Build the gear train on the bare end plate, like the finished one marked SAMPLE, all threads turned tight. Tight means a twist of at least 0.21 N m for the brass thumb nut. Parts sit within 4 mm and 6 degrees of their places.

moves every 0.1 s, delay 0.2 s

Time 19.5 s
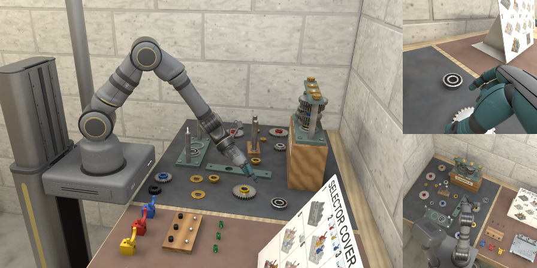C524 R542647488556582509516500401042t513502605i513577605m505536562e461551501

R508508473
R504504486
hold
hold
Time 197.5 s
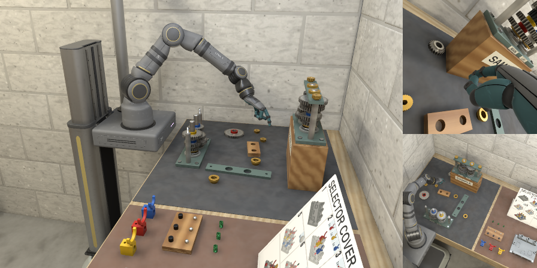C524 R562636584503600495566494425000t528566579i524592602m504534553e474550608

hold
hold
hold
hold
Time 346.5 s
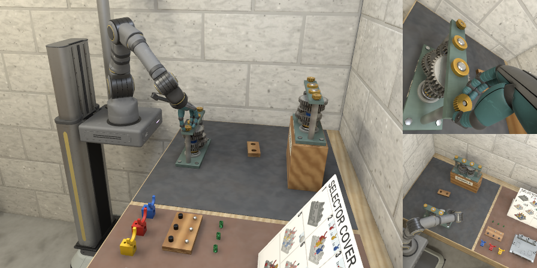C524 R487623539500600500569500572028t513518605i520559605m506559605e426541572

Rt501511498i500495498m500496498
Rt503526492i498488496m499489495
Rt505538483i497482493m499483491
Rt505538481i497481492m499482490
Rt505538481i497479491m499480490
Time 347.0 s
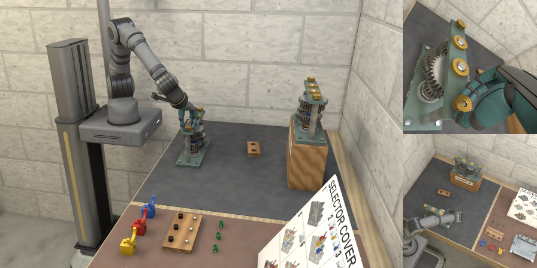C524 R487623539500600500569500572021t512522604i520555605m505555605e426541572

Ri498478491
hold
Rm502483491
hold
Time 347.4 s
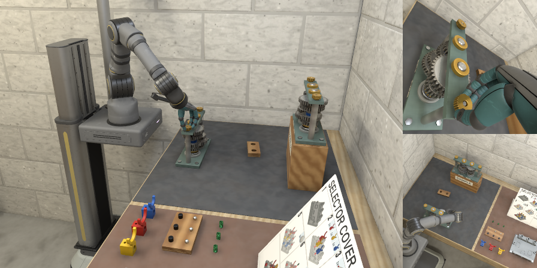C524 R486623539500600500569500572018t513523604i520555605m501552604e426541572

hold
R499499501500502500500
R499499501500509500500
R499499501500521500500
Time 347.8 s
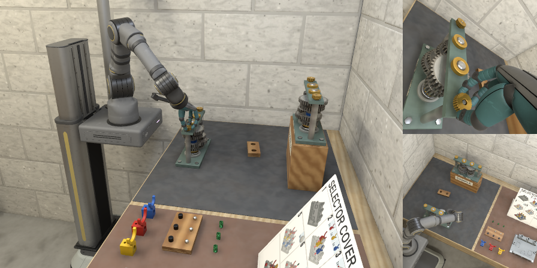C524 R487623539500600500569500572016t509524603i526553605m502551604e426541572

R500499501500540500500t510536481i491479491
R500499501500556500500
R499499501500568500500t512536481i491479490m503484492
R499499501500571500500
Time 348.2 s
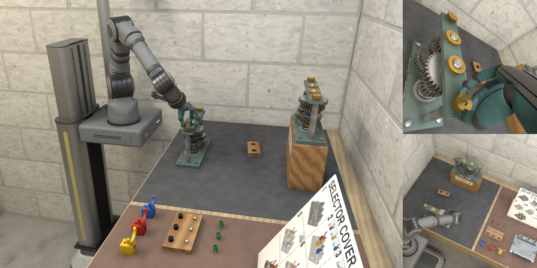C524 R487623539500600500587500550015t508524603i526553605m502551604e423538580

R499499501500566500500
R497500503500559500500t513536480m496484492
R497499504500549499500
R498499504500541499500t515536480
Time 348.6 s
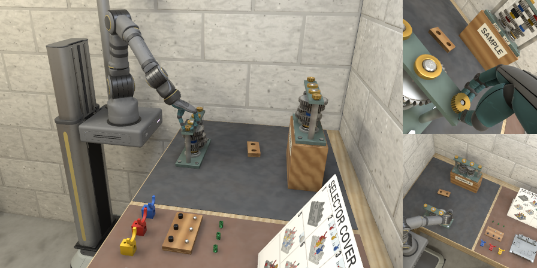C524 R487623538499600500597501476016t507524603i520554605m509552604e418535595

R500499503500536499500e505501524
R501499503500534499500
R502499503499533500500
R503499503499533500500
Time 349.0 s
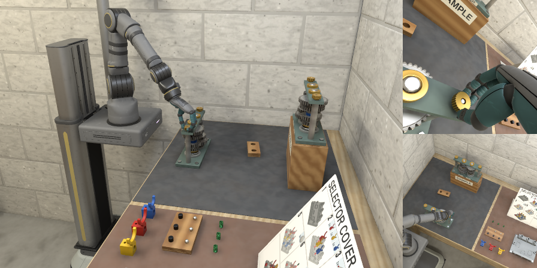C524 R485623539500600501575501434016t510525603i519557605m504551604e418535603

R503499503499534500500
R503499503500534500500e535515538
R503499502500534500500
R503499502500533500500
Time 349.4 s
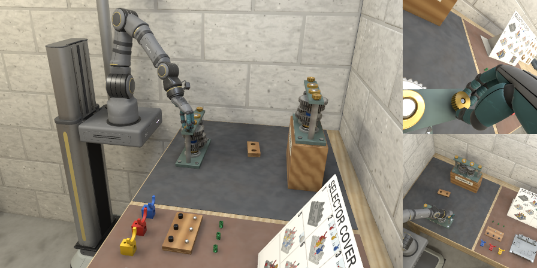C524 R485623539500600500546500411016t511525603i519557605m504550604e427538613

R504500502500533500500
R504500501500533500500
R504500501500534500500
R504499501499534500500t509536480i498474489m501488493
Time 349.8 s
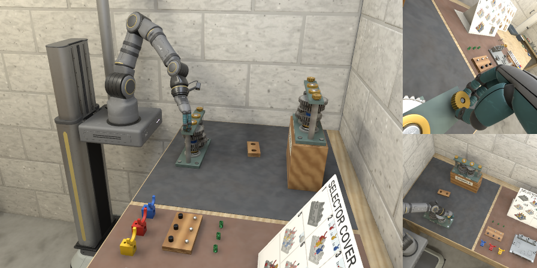C524 R485623540500600500510500400016t512525603i519557605m504550604e439545623

R504499500499534500500
R505499500499533500500
R502500499500493500500
hold
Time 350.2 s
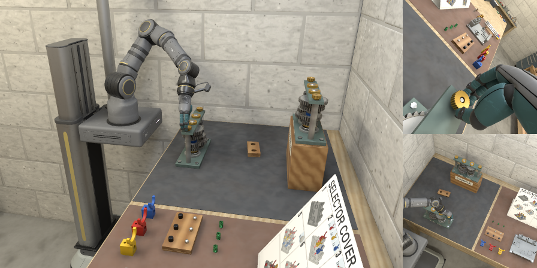C524 R484623540499600500471500404016t513525603i518556605m506550604e449553628

hold
Rt507535481i499475490m498489494
hold
hold
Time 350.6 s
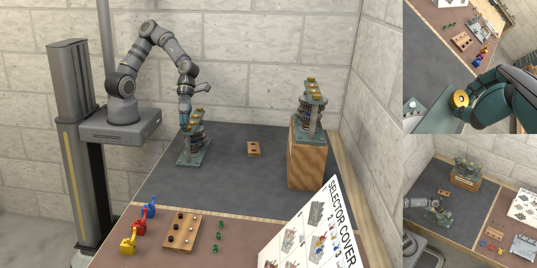C524 R484623540499600500481500402016t515525603i517556605m507549604e445550627

R502501499500500500500t506535481i495473488m499494497
Ri493472487m500499500
hold
hold
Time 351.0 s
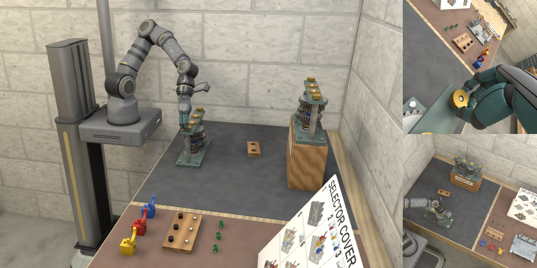C524 R484623540499600500482500402010t511527603i522557606m505543601e445550627

R501500499
Rt510532482i495471486
hold
hold
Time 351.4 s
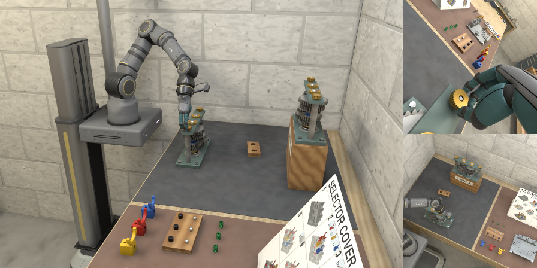C524 R484623540499600500482500402010t511528602i521557606m505544601e445550627

Rt511534481i497469486m500495500
Rt511531482i499472488m499489494
Rt505522487i499480492m499487493
Rt504519488i498481492m498485492
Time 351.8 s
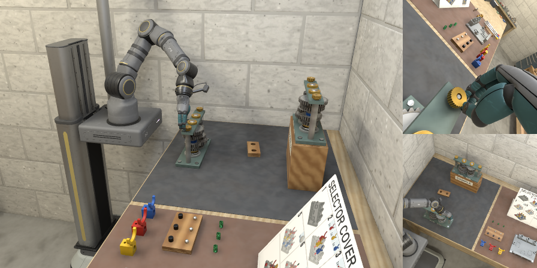C524 R482623539498600500481500402000t513543598i518548604m505545603e445550627

Rt503517490i498481492m499490494
Rt501501499i498490496m500502500
Rt499478507i500506500m501520506
Rt499465508i501514500m501526507
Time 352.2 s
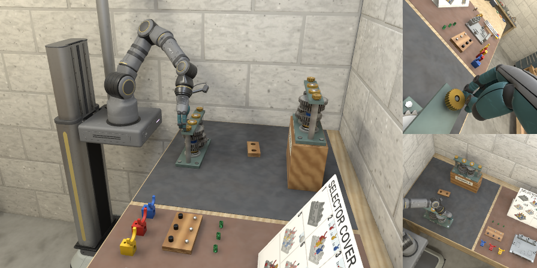C524 R482623539498600500481500402000t514548596i519550605m504535598e445550627

Rt500461508i501515500
Rt500458508i500511500m500521506
Rt504459505i500504500m500511502
Rt503483501
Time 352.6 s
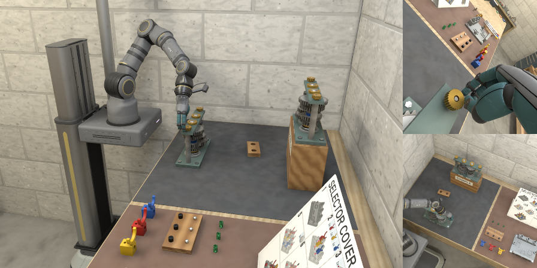C524 R483622540499600500481500402018t509529601i520563605m505557604e445550627

Rt500502500
Rt499510500i500499500
Rt499511500
hold
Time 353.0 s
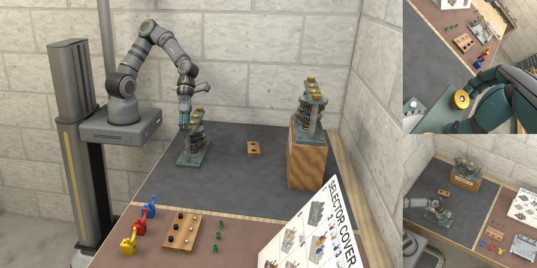C524 R484623540499600500482500402044t513508604i520565605m505564605e445550627

hold
hold
R506500498500493499500
R510500497500485498500
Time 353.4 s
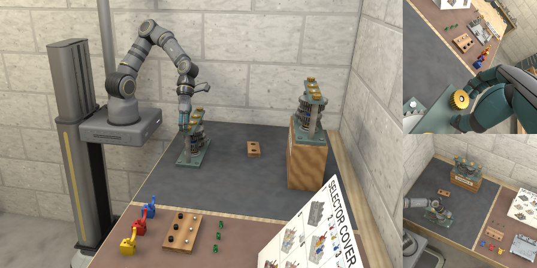C524 R484623540499600500482500402038t513514604i520564605m505564605e445550627

R510500497500477498500
R506499497500472499500t500502500i500497500m501498500
R502499498500466500500t500503500i500498500
R500499499500462500500t501516497i499491498m500492498
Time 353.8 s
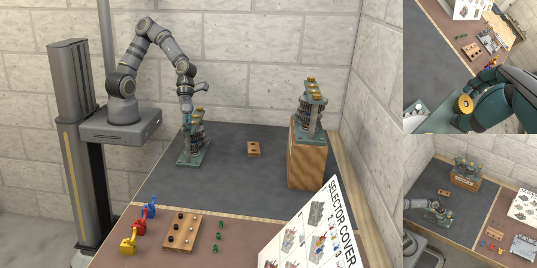C524 R487623539500600500508500400036t513515604i520563605m505564605e440546624

R499501499500471500500t500502500i500498500m500498500
Rt501512498i499493499m500494499
R500501499500494500500t499498501i501503501m500502501
Rt498497501i500499501m500499501
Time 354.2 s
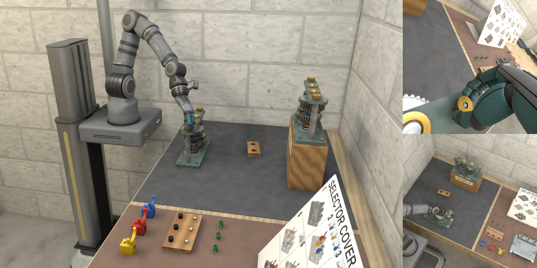C524 R487623539500600500536500407027t514520604i520558605m505559604e430539615

Ri501497501m500497501
Rt499498500i500495500
Ri500493500m500495500
Ri500493500m500495500
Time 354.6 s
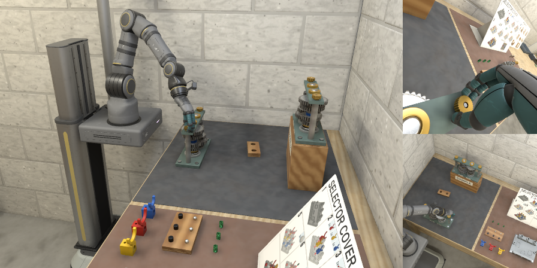C524 R487623539500600500538500408026t513517605i520555606m505557605e429538614

Rt500507499i500497499m500498499
Rt502521495i498491496m499492496
Rt504535486i497484492m499485492
Rt505540480i496479490m499481490
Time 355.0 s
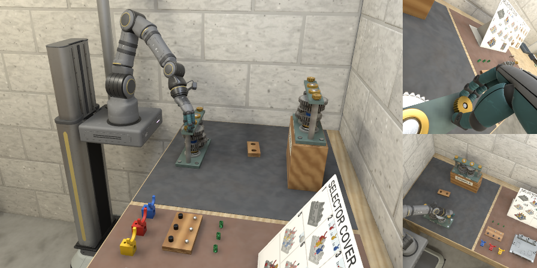C524 R487623539500600500538500407022t513519604i520553606m505555605e429538614

Rt504533486i497483493m499484492
Rt502527490i496487495m499486494
Rt503528489
Rt504530488i496486494m499485493
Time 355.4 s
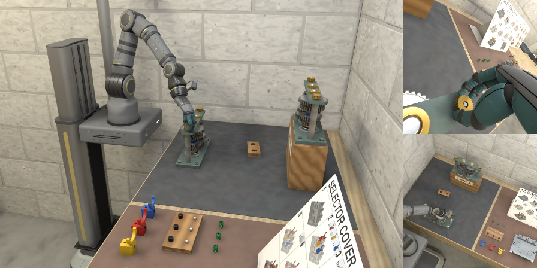C524 R487623539500600500538500407019t512521604i521552605m505555605e429538615

Rm499485493
Rt505532486i497484493m499484492
Rt505535483i497482492m500482491
Rt506538480i497481491m500481490
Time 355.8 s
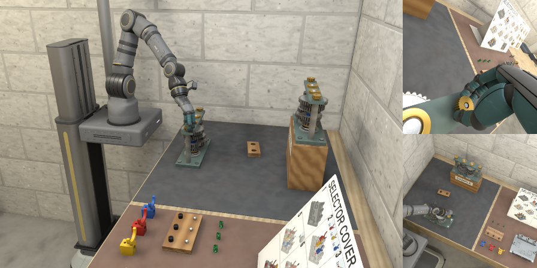C524 R487623539500600500538500407020t512521604i520552605m504554605e429538615

R500499498500504500500
R500499498500512500500t506537481i494482492
R500499497500519500500i492486494m502480489
R499499497500523500500
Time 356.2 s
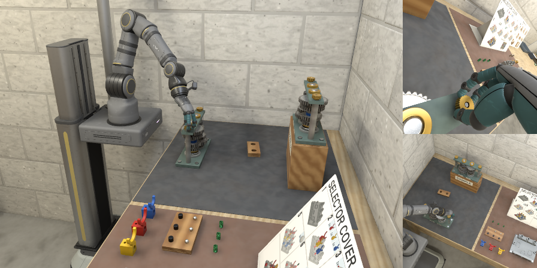C524 R487623540501600500532500405017t514523604i522550604m501554605e431539616

R498500498500524500500t502536482i496482492
R498500498500525500500
R498500499501525501500
R497500500501525501500t498534482i501480491
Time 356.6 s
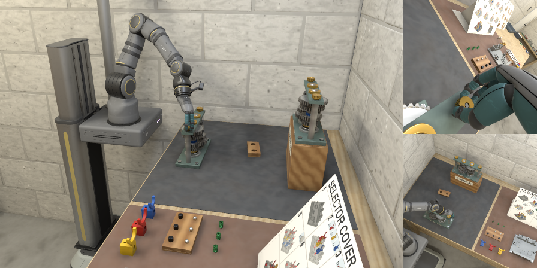C524 R488623539501600500509500400016t518524604i516552605m501553604e439544622

R496500501501525501500
R499499500500499500500t497530483i503481492m503484492
R498499502t495518489
Rt496509496i502481492m502484493
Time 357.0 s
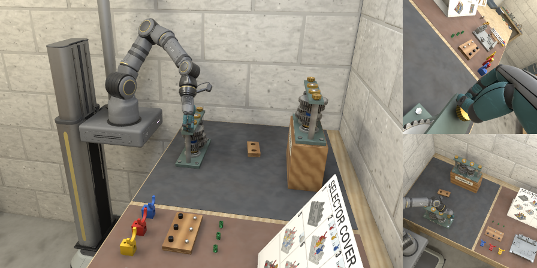C524 R487623538500600500489500401000t522549593i516548604m503549603e446549625

hold
Rt494510495i499480492m501483492
Rt494511493i499479491m501483491
Rt495512492m501482490
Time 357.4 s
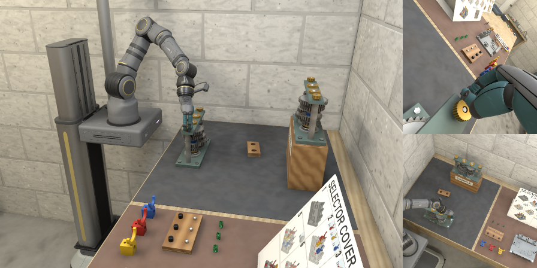C524 R487623537501600500496500400000t524549595i517548605m504548604e443547624

R502498505t494512492m500482490
R502495505t493506496i499483493m500485492
R503491506500500501500t494502498i499485494m500488493
R503487506t494490504i500496499m500497497
R503485505t492473507i501512501m500511499
Rt491466507i502519501m500516500
